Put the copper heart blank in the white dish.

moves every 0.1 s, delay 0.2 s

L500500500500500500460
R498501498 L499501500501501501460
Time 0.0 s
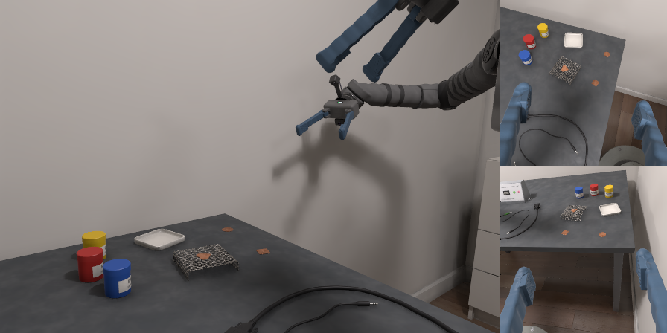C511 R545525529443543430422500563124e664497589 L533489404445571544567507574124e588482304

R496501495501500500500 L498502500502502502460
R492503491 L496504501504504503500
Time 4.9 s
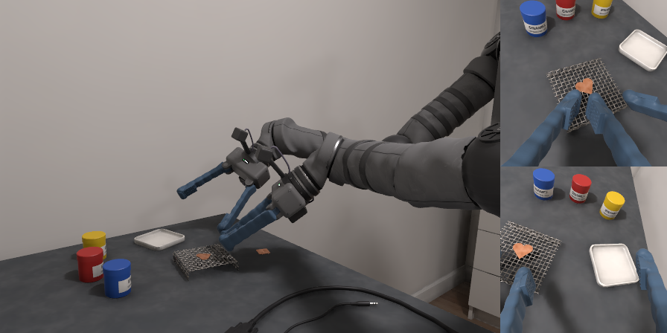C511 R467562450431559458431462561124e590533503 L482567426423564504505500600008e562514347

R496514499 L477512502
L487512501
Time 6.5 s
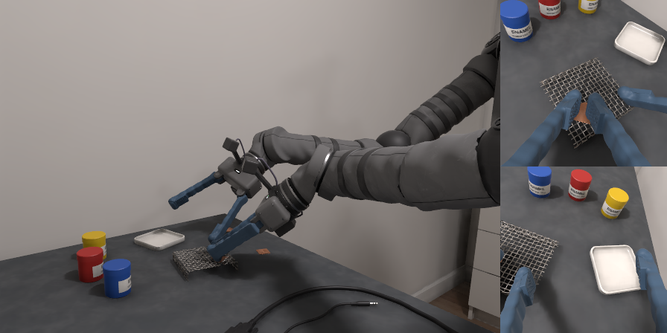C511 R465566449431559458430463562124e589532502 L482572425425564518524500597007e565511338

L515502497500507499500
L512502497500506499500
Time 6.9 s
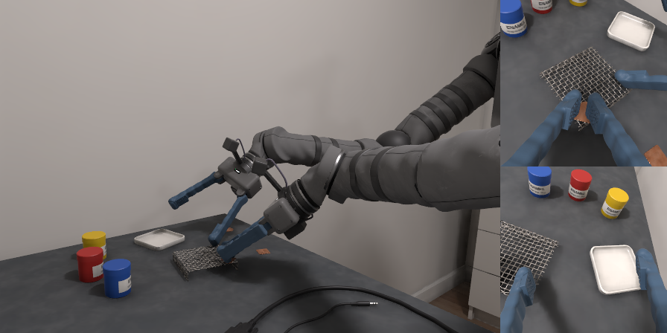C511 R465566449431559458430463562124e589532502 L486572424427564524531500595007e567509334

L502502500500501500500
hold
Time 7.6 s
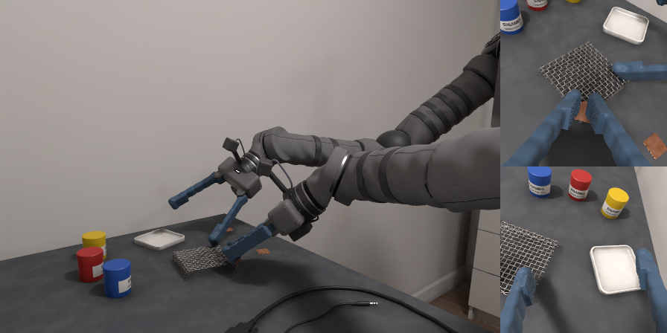C511 R465566449431559458430463562124e589532502 L488572423428564526534500594008e567509333

L499495500500500500500
hold
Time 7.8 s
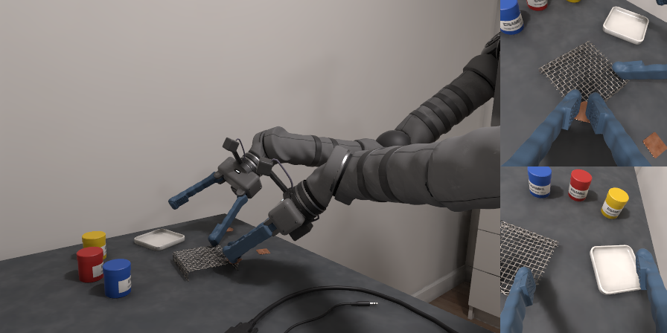C511 R465566449431559458430463562124e589532502 L488570423428565526534500594009e567508332

hold
hold
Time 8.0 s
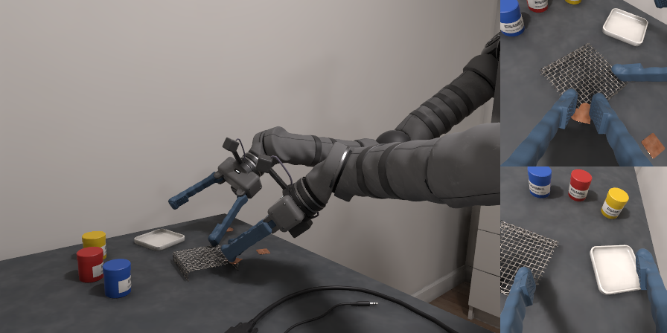C511 R465566449431559458430463562124e589532502 L487570423428565526534500594039e567508332

R501503500
R501497500 L500502500
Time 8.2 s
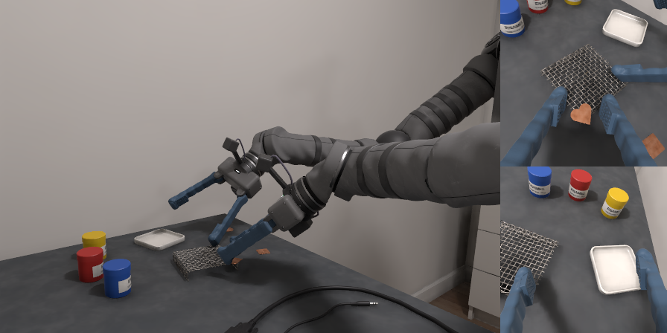C511 R465566449431559458431463562124e589532502 L487570423428564526534500594042e567508332

R503488503 L500504500
R514478516 L500506500500499499500
R526471531e520518530 L501507499
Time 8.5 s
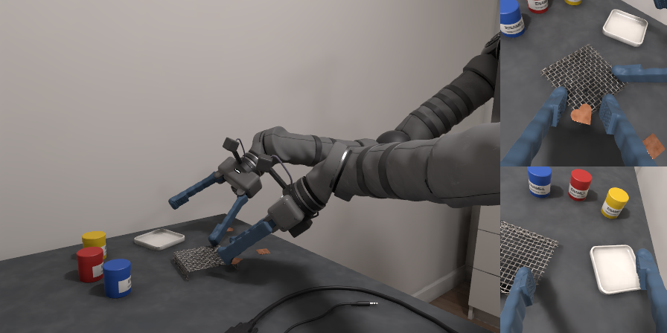C511 R465565449431559458431463562124e589532502 L487570423428564526534500594042e567508332

R535470541e525521538 L500507499
R536471541e525517538 L500506499
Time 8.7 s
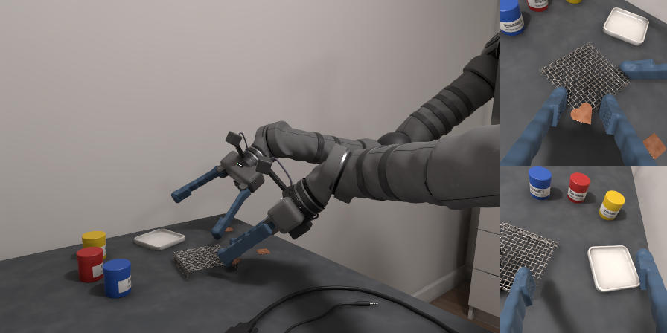C511 R468560453431559459431462562124e592535506 L487571423428565525533500594042e567508333

R526479529
hold
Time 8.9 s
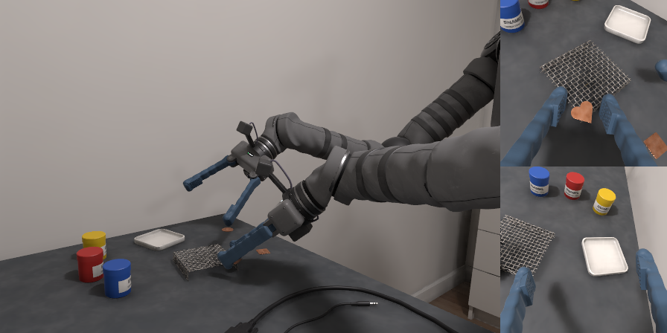C511 R475555460431559459431462562124e597538512 L487572423428565525533500594042e567509333

hold
L500501500500500500479
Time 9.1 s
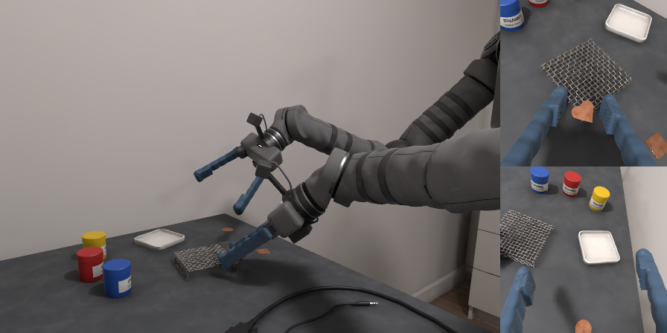C511 R478553464431559459431462562124e599540516 L487573423428565525533500594042e567509333

hold
hold
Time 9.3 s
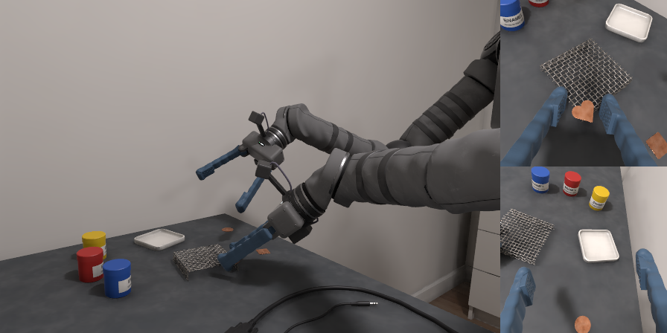C511 R478553464431559458431462562124e599540516 L487573423428565525533500594042e567509333

hold
hold
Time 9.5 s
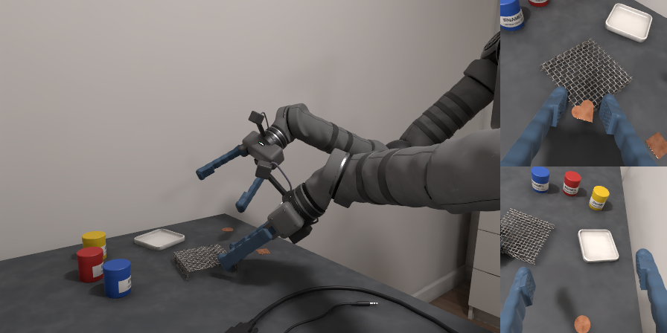C511 R478553464431559458431462562124e599540516 L487573423428565525533500594035e567509333

hold
L500499500
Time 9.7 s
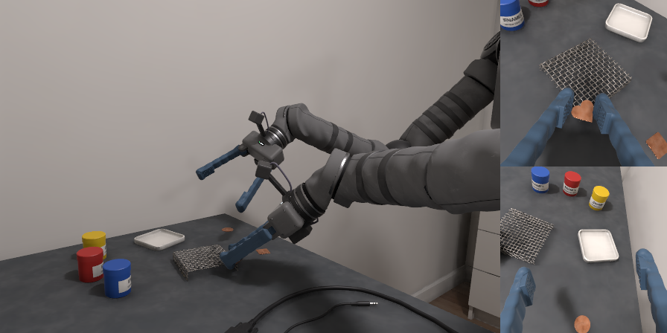C511 R478553464431559458431462561124e599540516 L487573423428565525533500594025e567509333

L500495500500500500495
L500490500
L500484500
L500481500
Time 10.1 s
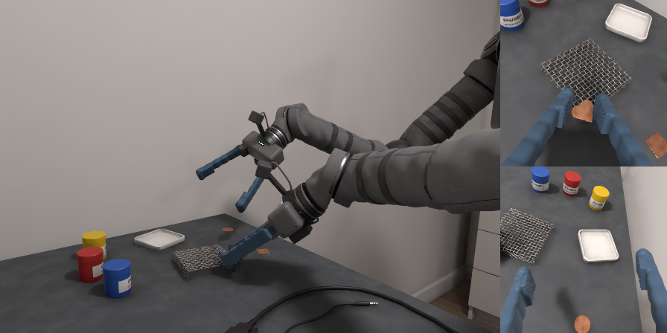C511 R478553464431559458431462561124e599540516 L488572423428565525533500594025e567508333

L500484500
hold
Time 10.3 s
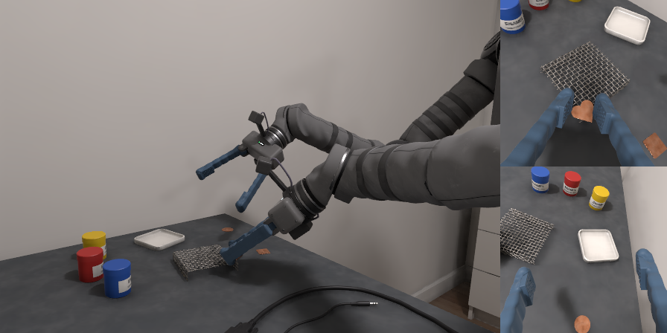C511 R478553464431559458431462561124e599540516 L488569423428565525533500594025e567507332

hold
hold
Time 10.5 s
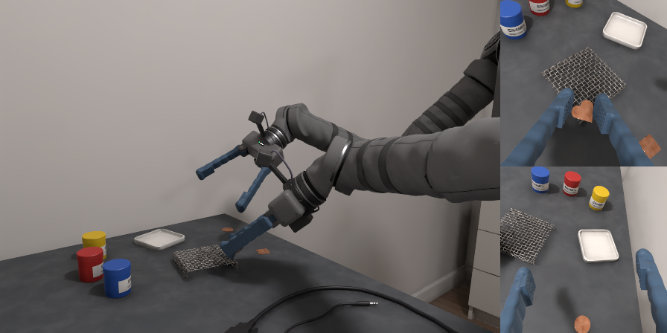C511 R478553464431559458431462561124e599540516 L488567423428565525533500594025e567506331

hold
R503498503 L490498508
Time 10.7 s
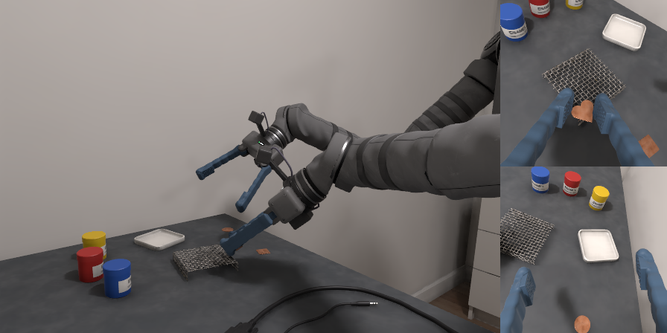C511 R478553464431559458431462561124e599540516 L488566423428565525533500594025e567506331

R505497506 L480497517500501501500
R507496509 L466495529500502501500
R507495509 L456495537500503501500
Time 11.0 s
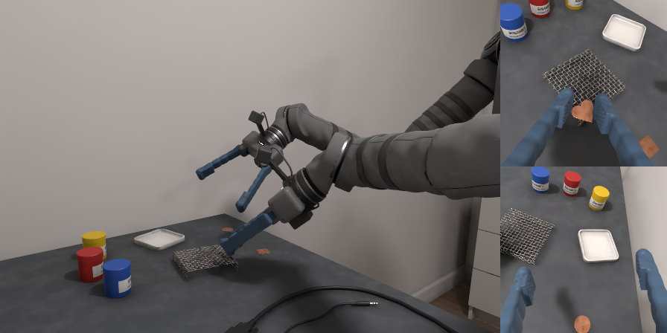C511 R478552465431559458431462561124e599540517 L486566424428565525533500594025e565506334

R508496509 L449497542500503501500
R508495509 L447499545500504501500
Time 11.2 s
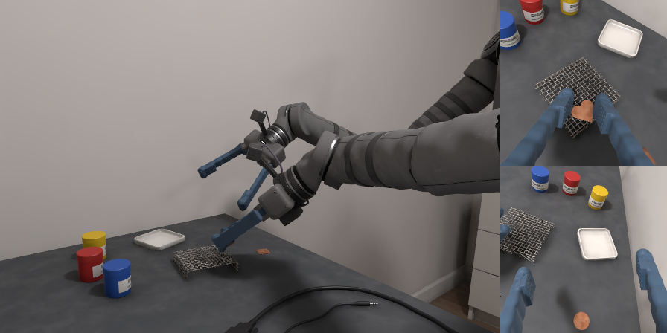C511 R479552466431559458431462562124e600540518 L480565429428565526534500594025e561506340

R508496509 L447503545501504501500
R508495509 L447506545501504501500
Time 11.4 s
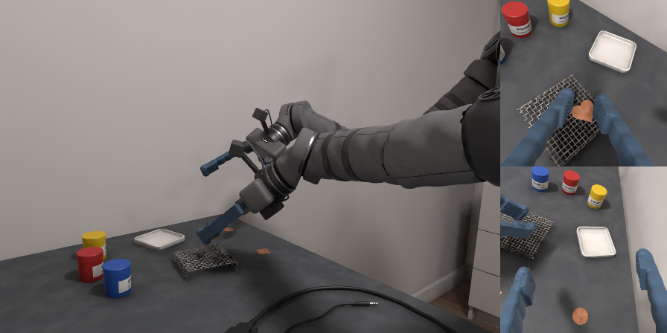C511 R481551468431559458431462562124e601541519 L471565436429565527536500593025e556506349

R507496508 L450511542501503502500
R507495508 L454515539500503502500
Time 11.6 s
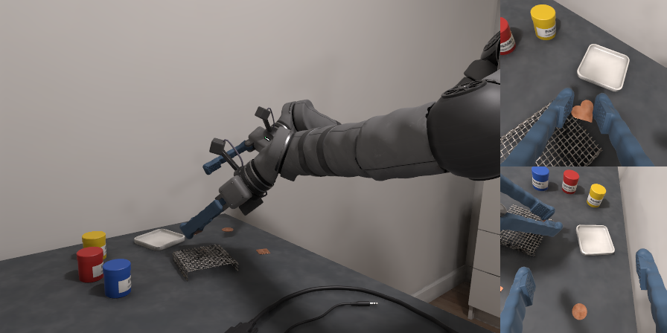C511 R482550469431559458431462562124e602541520 L462566444429564529538500592025e552505359

R505496506 L465517530
R504498505 L475516521
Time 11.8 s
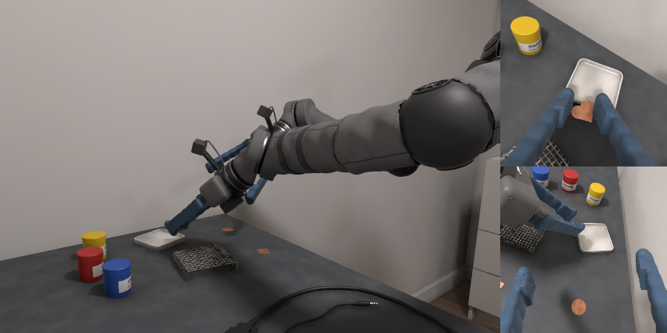C511 R484549471431559458431462562124e603541521 L452569452430564531541500591025e550505370

L486511511500501501500
hold
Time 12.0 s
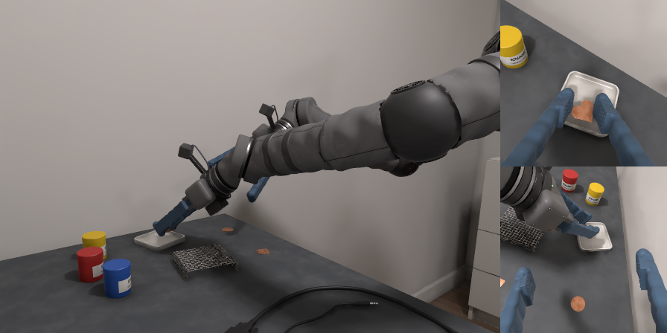C511 R484549472431559458431462562124e603542522 L446571457430563532541500591025e549505379

hold
hold
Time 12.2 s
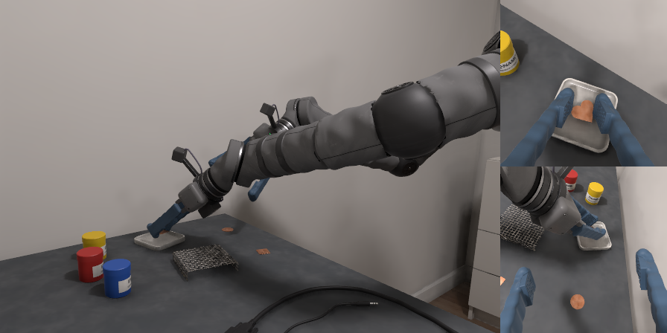C511 R485548472431559458431462562124e603542522 L445573458429563532542500591025e549506382

hold
L500505500
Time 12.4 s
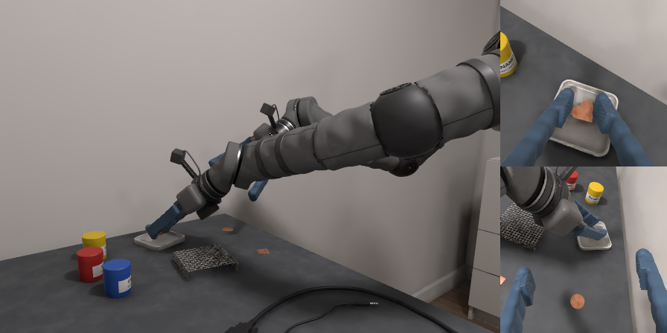C511 R485548472431559458431462562124e603542522 L445573458429563532542500591025e549506382

L500508500500500500510
L500508500
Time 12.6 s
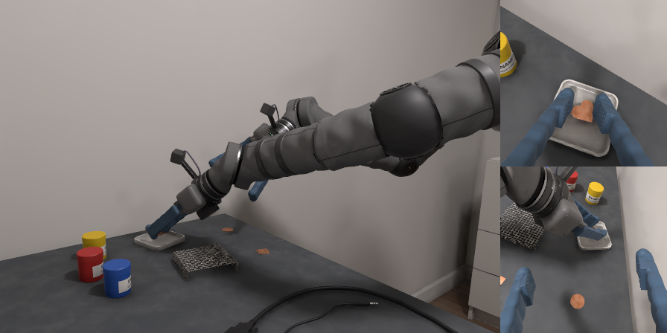C511 R485548472431559458431462562124e603542522 L445573458429563532542500591025e549506382

hold
hold
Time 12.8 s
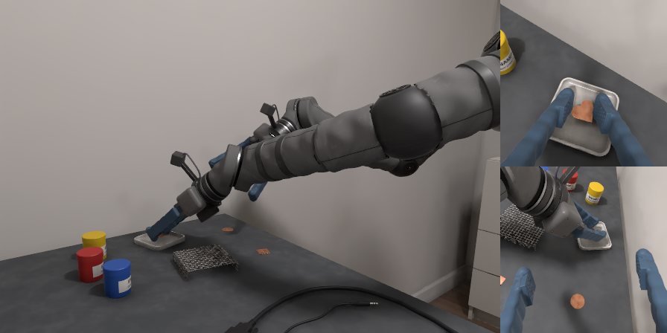C511 R485549472431559458431462562124e603542522 L445575458429563532542500591025e549507383

hold
hold
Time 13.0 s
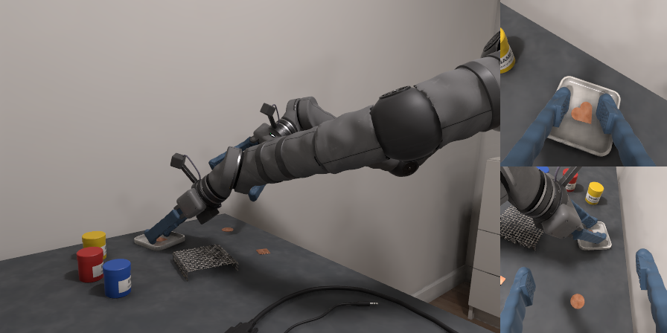C511 R485549472431559458431462562124e603542522 L445575458429563532542500591035e549507383

L501498499
L503484496
L505468491
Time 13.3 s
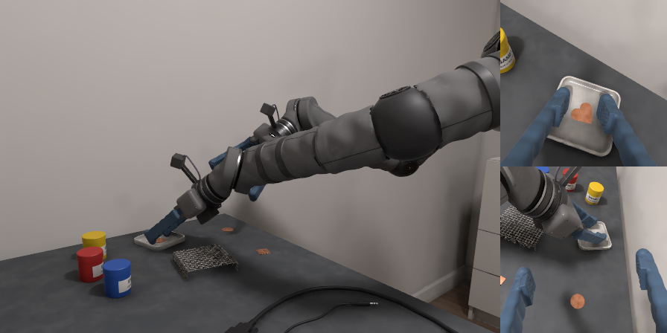C511 R485549472431559458431462562124e603542522 L445575458429563532542500591035e549507383

L510457484
L515456478500500500535
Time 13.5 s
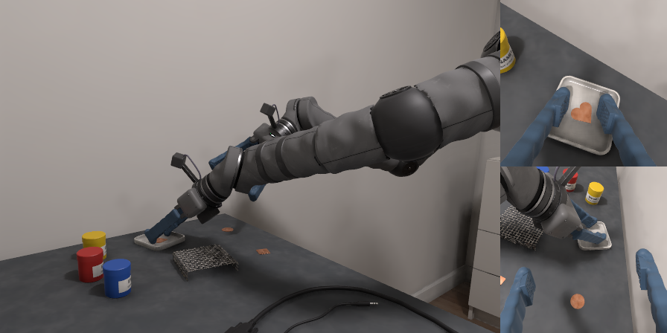C511 R485549472431559458431462562124e603542522 L445572457429563532542500591035e549505379

L517462476
L515469478
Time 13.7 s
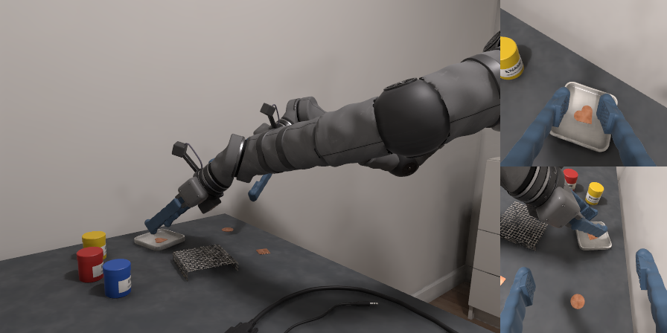C511 R485548472431559458431462561124e603542522 L447565454429563532542500591035e548502372

L510481485
hold
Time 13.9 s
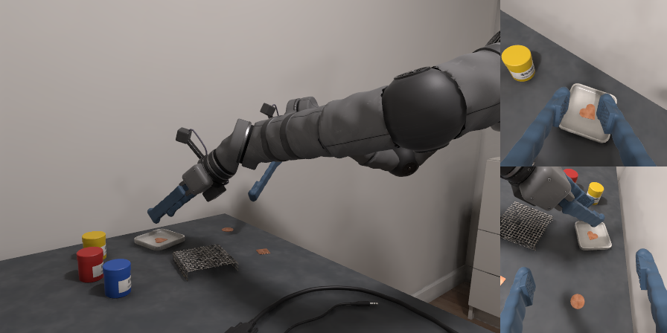C511 R485548472431559458431462561124e603542523 L450558450429562532542501591046e549500365

hold
hold
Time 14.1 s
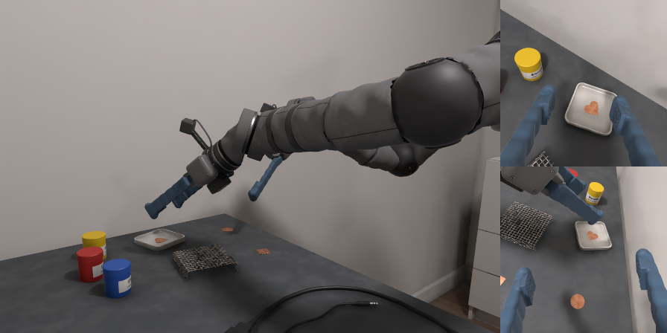C511 R485548472431559458431462561124e603542522 L452555448429562532542500591070e549498362

hold
hold
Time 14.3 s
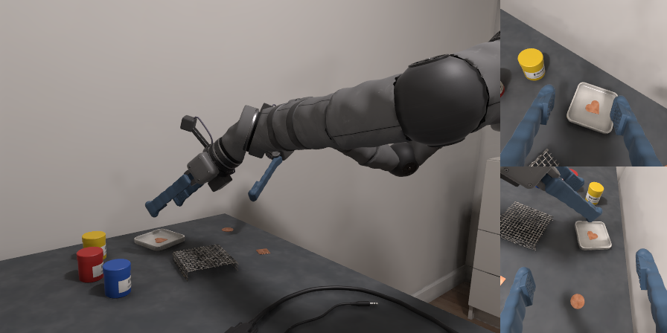C511 R485549472431559458431462562124e603542522 L452555447429563532542500591070e549498362

hold
hold
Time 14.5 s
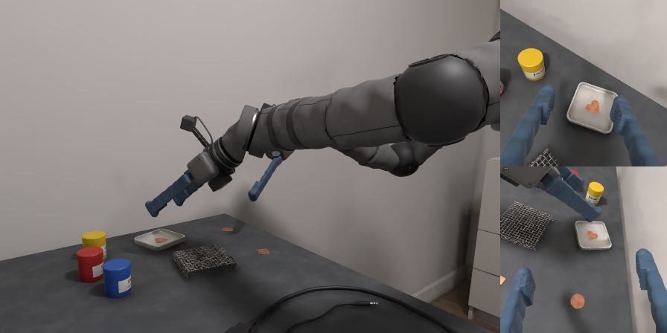C511 R485549472431559458431462562124e603542522 L452555447429563532542500591070e549498362

hold
hold
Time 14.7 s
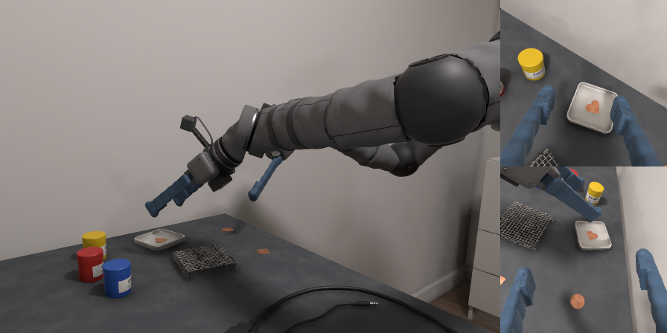C511 R485549472431559458431462562124e603542522 L452555447429563532542500591070e549498362

hold
hold
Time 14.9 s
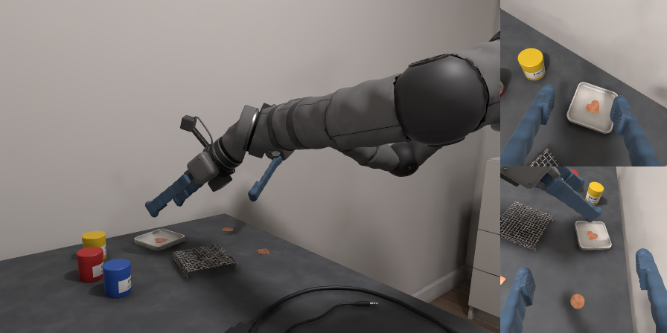C511 R485548472431559458431462562124e603542522 L452555447429563532542500591070e549498362

done
